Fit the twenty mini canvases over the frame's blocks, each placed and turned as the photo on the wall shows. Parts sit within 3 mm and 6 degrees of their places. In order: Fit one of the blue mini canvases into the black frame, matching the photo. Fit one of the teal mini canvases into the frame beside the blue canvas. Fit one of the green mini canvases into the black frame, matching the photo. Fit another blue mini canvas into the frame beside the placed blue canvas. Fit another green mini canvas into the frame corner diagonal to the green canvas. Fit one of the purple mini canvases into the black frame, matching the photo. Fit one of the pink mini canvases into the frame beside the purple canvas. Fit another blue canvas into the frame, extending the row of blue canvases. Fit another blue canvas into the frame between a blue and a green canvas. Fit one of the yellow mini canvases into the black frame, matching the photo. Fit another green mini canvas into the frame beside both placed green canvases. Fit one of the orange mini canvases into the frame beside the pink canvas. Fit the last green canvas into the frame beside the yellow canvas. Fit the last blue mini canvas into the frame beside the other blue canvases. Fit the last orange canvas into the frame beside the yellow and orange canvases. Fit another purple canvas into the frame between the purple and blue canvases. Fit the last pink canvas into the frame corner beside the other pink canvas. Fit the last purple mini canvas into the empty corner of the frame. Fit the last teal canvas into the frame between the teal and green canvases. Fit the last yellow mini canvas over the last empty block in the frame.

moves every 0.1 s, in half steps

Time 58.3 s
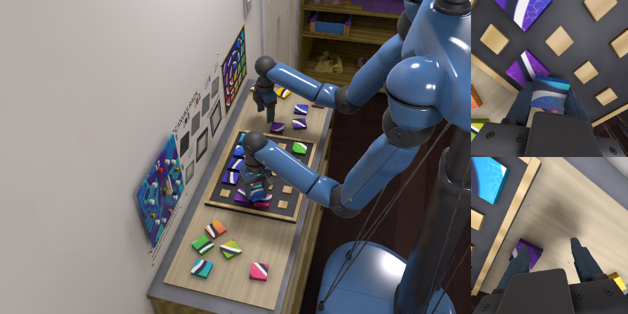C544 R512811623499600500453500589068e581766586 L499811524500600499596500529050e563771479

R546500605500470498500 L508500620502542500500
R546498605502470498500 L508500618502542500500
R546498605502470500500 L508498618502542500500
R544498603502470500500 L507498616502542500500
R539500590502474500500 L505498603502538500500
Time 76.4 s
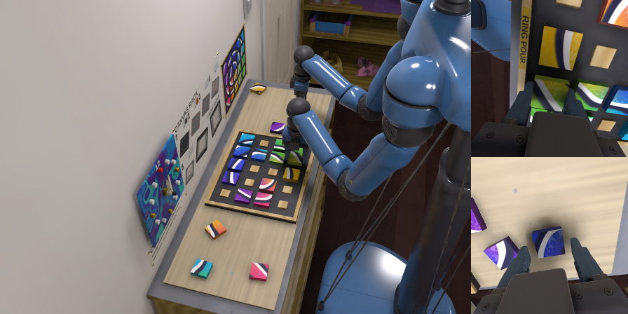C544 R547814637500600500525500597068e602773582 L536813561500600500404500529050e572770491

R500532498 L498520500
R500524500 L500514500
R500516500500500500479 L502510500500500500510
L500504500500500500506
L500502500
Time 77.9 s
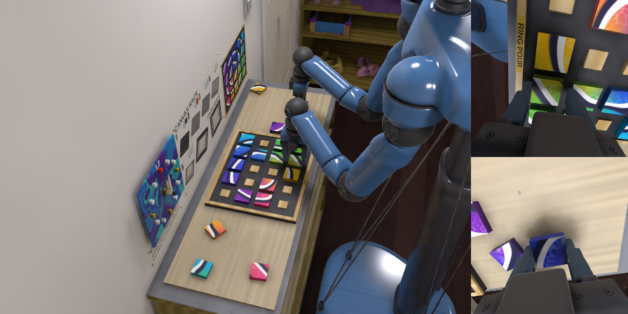C544 R546813635500600500528500596051e602773581 L534811559500600500405500531056e571770491

R458484428500540500500 L439496438500514500500
R446492407500550500500 L422498421500518500500
R439498398500556500500 L416500413500522500500
R439498398498556502500 L414500413500522500500
R441500398498556502500 L416500413498522500500
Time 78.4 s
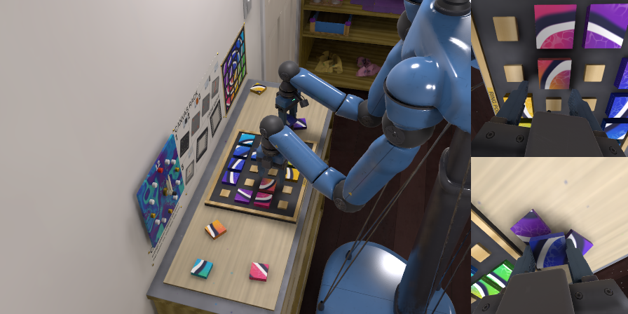C544 R530811608500600500572500570051e600774575 L511811536500600501413500549067e567771483

R441500400498558502500 L415500415498522500500
R439500400500558502500 L415500415500522502500
R439500398500558500500 L416498413500520502500
R439500398498558500500 L414498413498520502500
R439498398498558502500 L411500414500522500500
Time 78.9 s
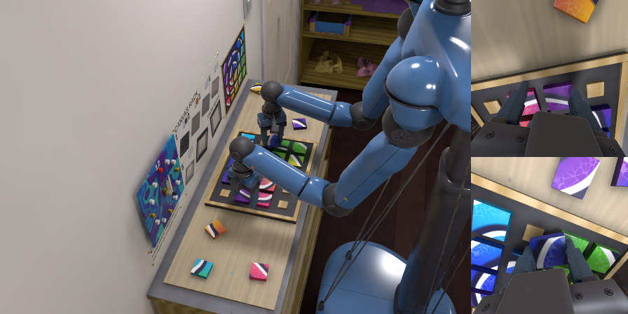C544 R515811583501600501596499527051e591772570 L490811515500600500423500564067e558770478

R441498398500556502500 L413500415500522500500
R443500402500556502500 L417498416498522502500
R448500414498550502500 L427498426498518502500
R458498428498540500500 L441500439500516502500
R470498449500528500500 L459498459500512502500
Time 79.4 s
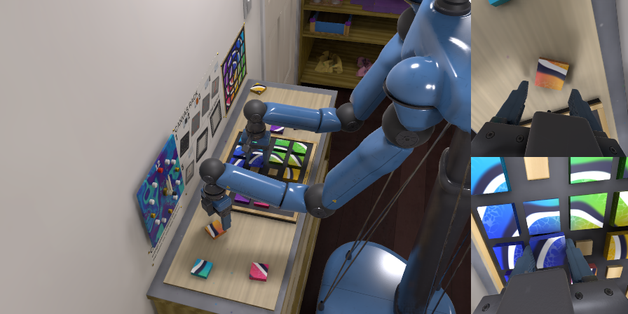C544 R501811559501600500598499479051e579767563 L468811494501600500436500577067e545765473

R482498470500518502500 L474498476
R493498486 L490498490500502500500
L498498498
hold
R500500502500502500500
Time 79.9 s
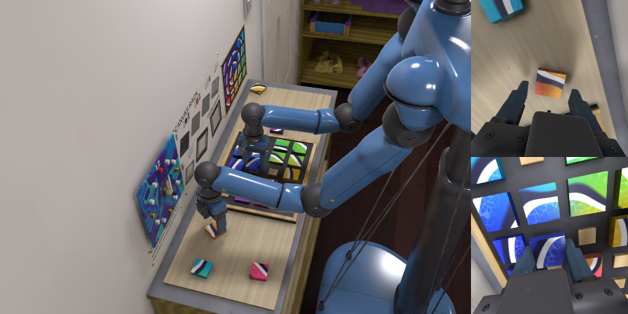C544 R498811555500600500596500472051e577766561 L465811491500600500438500579067e542764473

hold
R500500500500500500500
L500502500
R502510500 L500514500
R500520500 L500526500
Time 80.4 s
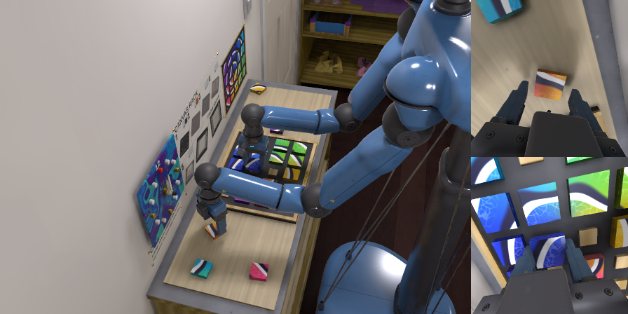C544 R498812555500600500596500471051e577766561 L465813491500600500438500579067e542764473

R500524500 L500534500
R500520500 L500534500
R500514500 L502524500
R502510500500500500510 L502514500500500500479
R502504500500500500506
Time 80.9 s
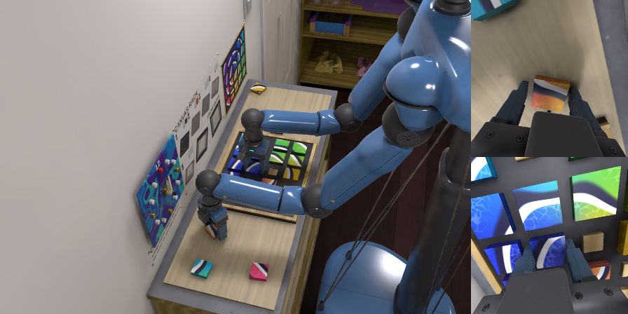C544 R498817555500600500596500471051e577766562 L465820491501600500438500579067e543764472

hold
R500500500
hold
L500500500
R500498500 L500498500500500502494
R500490500 L500490500
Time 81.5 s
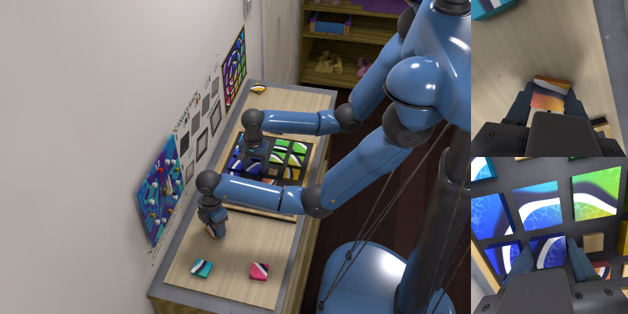C544 R498817555500600500596500471057e577766562 L465820491500600500438500579051e543764472

R500482500 L500480500500500500500
R500476500 L500474500
R504476503500498500511 L504470503500502500500
R516482522500496500500 L522470513500510500500
R535490546500494500500 L545476528500520500500
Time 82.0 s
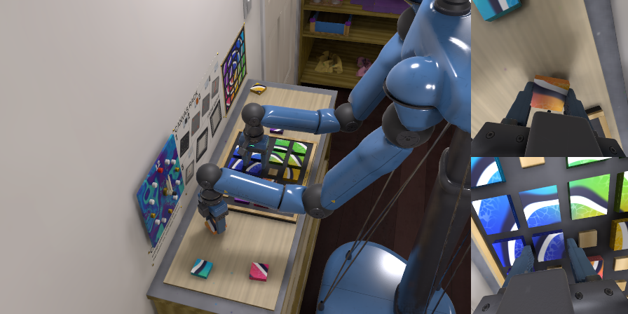C544 R498812555500600500596500472057e578767562 L466814491500600500440500580050e544765473

R554494572500488500500 L574486546498532498500
R570498594500484500500 L596492561498542498500
R577500602500484500500 L603496564500546500500
R577500602500484498500 L601498564500546500500
R575500601500484498500 L599500563500546498500
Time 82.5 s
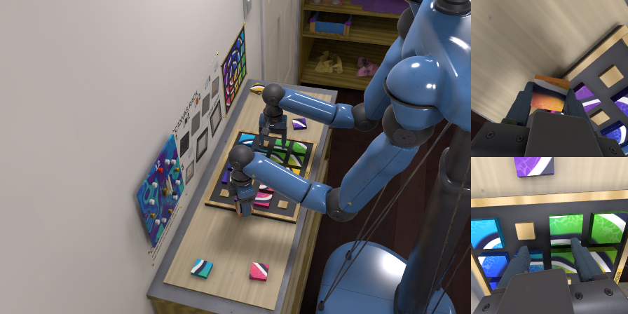C544 R518811581500600500599500486068e594773569 L491811507499600499475501597050e561772474

R573500601502484500500 L600502561500546498500
R575500601502484500500 L601502564502546498500
R575500601502484498500 L601500564500544498500
R565500589500486498500 L589500555500540498500
R552500574500488498500 L572500546500534498500
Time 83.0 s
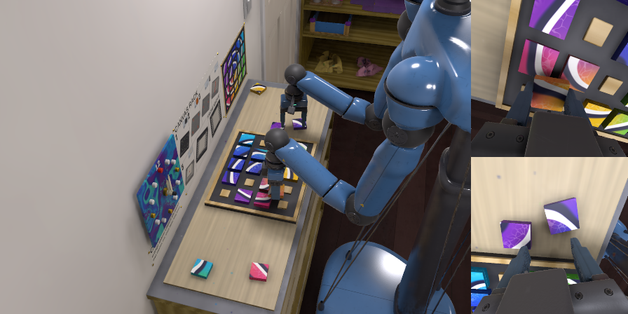C544 R538811607499600499600501500068e606775572 L518811524500600499517501599050e575775473

R536502552502492498500 L548500532502522500500
R522500531502496498500 L529502520500514500500
R509500514 L513502509
L504500503
hold
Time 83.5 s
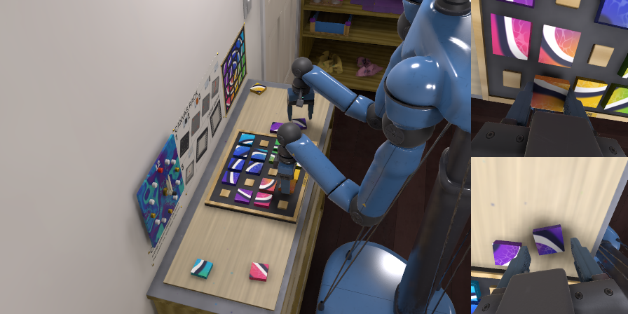C544 R543811615500600500600500505068e607775573 L526811529500600499529501596050e577775472

hold
R500512500500498500500 L500510500
R500528500 L500520500
R500536498 L500522500
R500534498 L500520500
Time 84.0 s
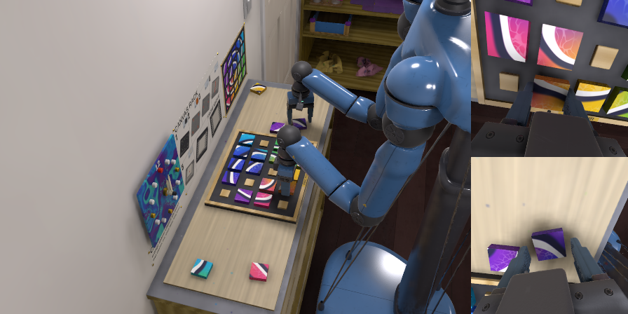C544 R543816615500600500600500505068e608775572 L526814529500600499529501596050e578775472

R500524500 L500516500
R500514500500500500479 L500510500502500500510
L500504500502500500506
hold
L500502498
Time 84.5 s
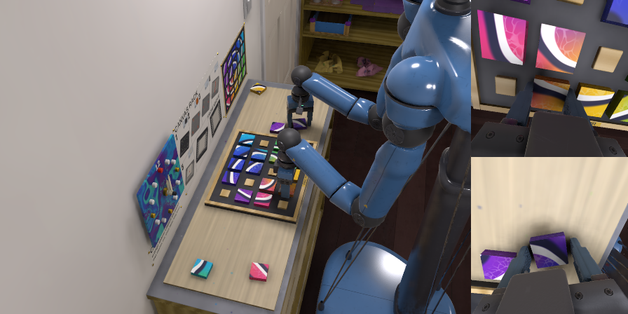C544 R543820615500600500600500505066e609775572 L525817529500600500529500596050e578775471

R500500500
hold
R500498500 L500498500
R500490500500500500494 L500490500
R500480500 L500482500
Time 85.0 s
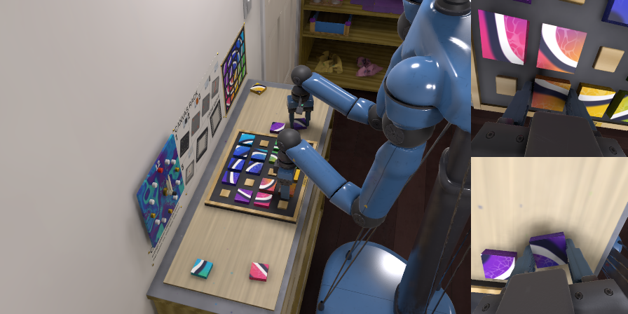C544 R543819615500600500600500505051e608775572 L525816529500600500529500596056e579775471

R502474500 L502476500
R498470498500498500500 L500474498500500500511
R490470482500482500500 L493480482
R475474462500462500500 L487490463
R461484441500440500500 L480496439500498500500
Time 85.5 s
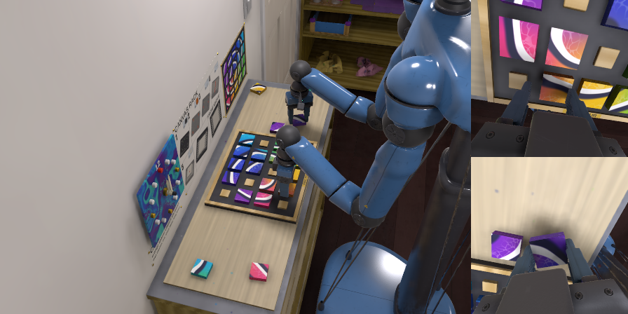C544 R541812611500600500598500520051e607775572 L524811525500600500529500596065e579775470

R450492424500422500500 L475498423500496500500
R448498418500414500500 L472498417
R448500416498414502500 L473500415498498500500
R448500418498414502500 L472500417498496500500
R446498417500414500500 L472500417
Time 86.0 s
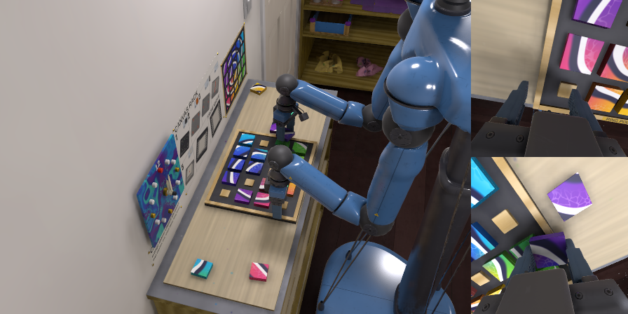C544 R526811589500600500555500584051e601774570 L517811502500600500526500597067e583776464

R446500417500414500500 L470500416500496500500
R448500418498414500500 L470500416
R448498418498414500500 L472500417498496502500
R446498415500414502500 L473500415
R448500418500414502500 L473500415498496500500
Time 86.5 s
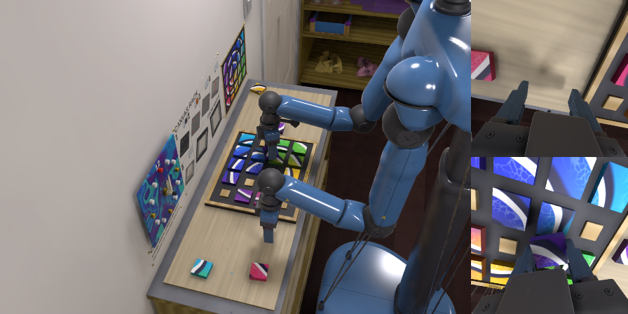C544 R511811566500600500475500597051e589771565 L509811479500600500523500597067e583776463

R448500418498412500500 L472500417
R446498417498412500500 L470498416500498500500
R447498420500416500500 L470498418500496502500
R455500430500426502500 L476500428498496502500
R463498441500438502500 L480500441
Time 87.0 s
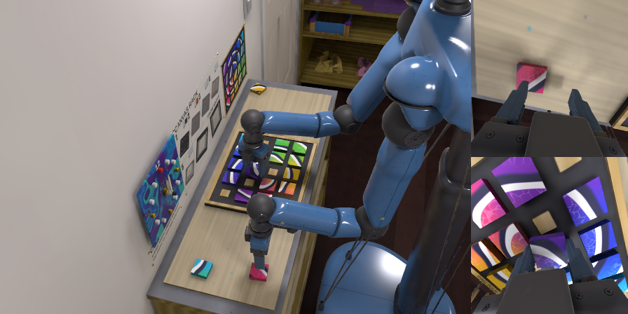C544 R497811545500600500413500550051e575765558 L501811457500600501520499598067e578776462

R476498460500456500500 L486498458
R484498476498474500500 L493498476
R494500489498488502500 L496498489
R498498498 L498500498500498500500
hold
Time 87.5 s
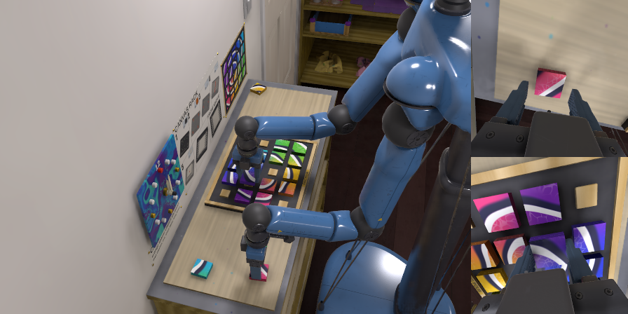C544 R493811538500600500404500528051e571762555 L499811451500600500519500598067e575775460

hold
R500510500 L502514500
R500522500 L502528500
R502524500 L502534500
R502520500 L500532500
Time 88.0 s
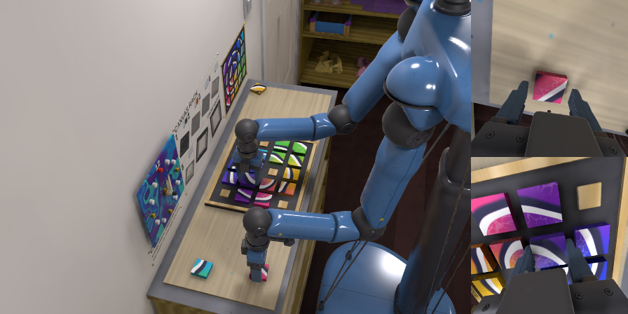C544 R493814538500600500404500529051e571762555 L499815451500600500519500598067e576775461

R500514500 L500524500
R500510500500500500510 L500514500500500500479
R500504500500500500506 L500506500
L500502500
hold
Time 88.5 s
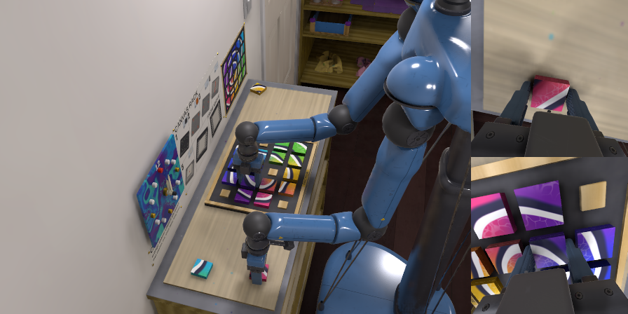C544 R493817538500600500404500529051e571762555 L499820451500600500519500598060e577776461

hold
hold
R500498500 L502498500
R500490500 L502490500500500500494
R500482500 L500480500
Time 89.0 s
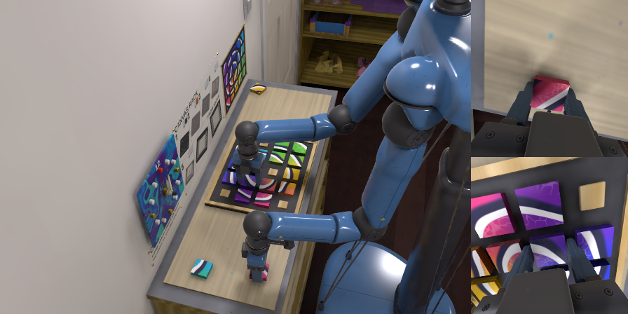C544 R493816538500600500404500529057e571762555 L499818451500600500519500598050e577776461

R500476500 L500472500
R503474505500500500511 L501470504500504500500
R511482527 L506470522500518500500
R522492553 L515476546500534500500
R533496586 L525484575500556500500
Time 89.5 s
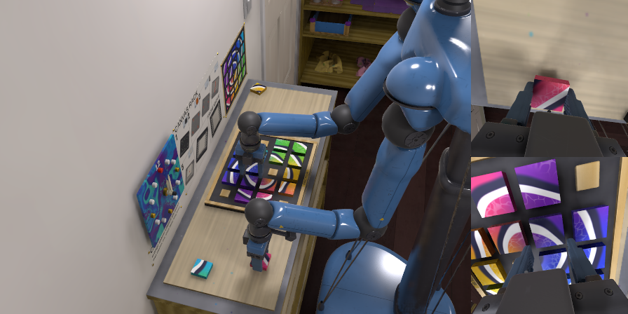C544 R496811546500600500404500529057e574764558 L501811458500600500537500593050e577776461

R543498611500498500500 L536492595500574500500
R548500622 L538496604500580500500
R548500622 L537498606500580500500
R549500620 L536500603502580500500
R547500620502498498500 L536502601502580498500
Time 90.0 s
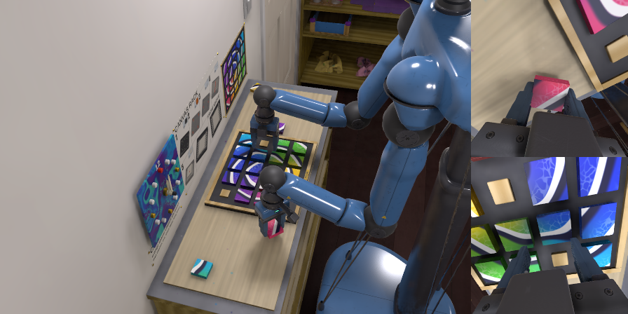C544 R510811580500600499404500528068e586770569 L512811486499600500591501542050e584776463

R547500620 L536502603500580498500
R545500618 L534500603500580500500
R539500606 L530500592502570500500
R533500588 L525500575502558498500
R524500560502498500500 L518500551502540498500
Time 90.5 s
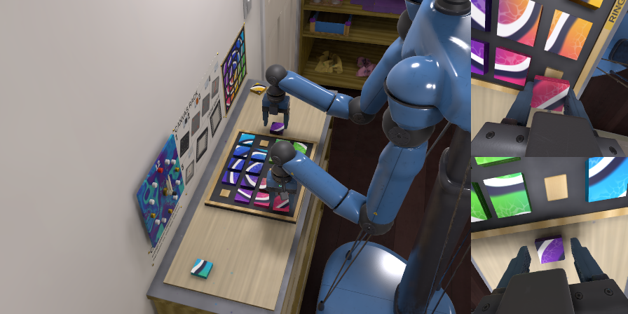C544 R520811606500600499404500527068e592771576 L519811508500600500598500482050e582776465

R513498535 L510500531500524500500
R505498515 L503500513500512500500
hold
hold
hold
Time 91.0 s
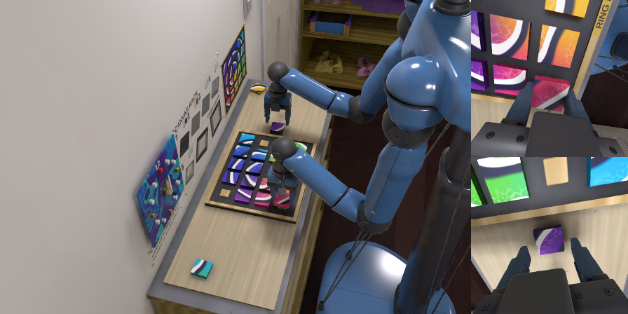C544 R522811611500600500403500526068e592771578 L521811512500600500596500471050e581776466

R500514500 L500510500
R500530500 L500520500
R500536500 L500524500
R500534500 L502522500
R502524500 L500516500
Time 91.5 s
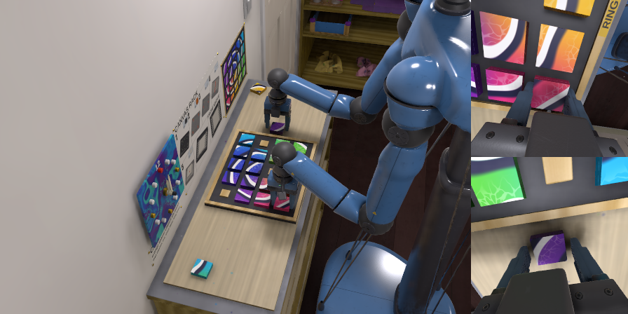C544 R522818611500600500403500526068e593772577 L521816513500600500596500471050e582776465

R502514500500500500479 L500510500500500500510
L500504500500500500506
hold
hold
hold
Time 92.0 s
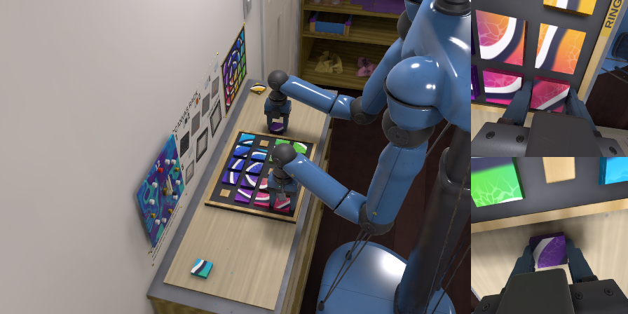C544 R522820611500600500403500526051e594772577 L521817513500600500596500471056e583776465

hold
R500498498 L500496500
R500490498500500500494 L500490500
R500480500 L500482500
R500472502 L500476500
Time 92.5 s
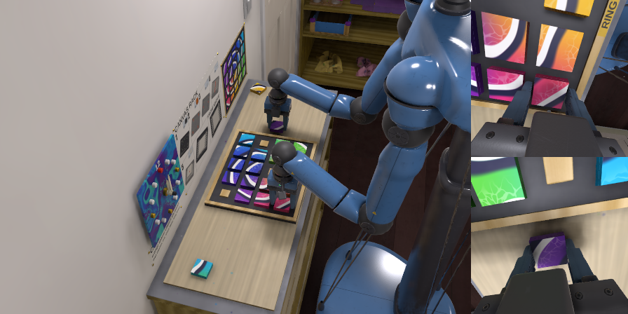C544 R522818611500600500403500526051e593772577 L521815513500600500596500471056e582776466

R498470498500502500500 L498476498500500500511
R486472477500512500500 L483482484
R473476454500526500500 L466490468
R458484426500540500500 L445496450500502500500
R446492405498550500500 L427498436
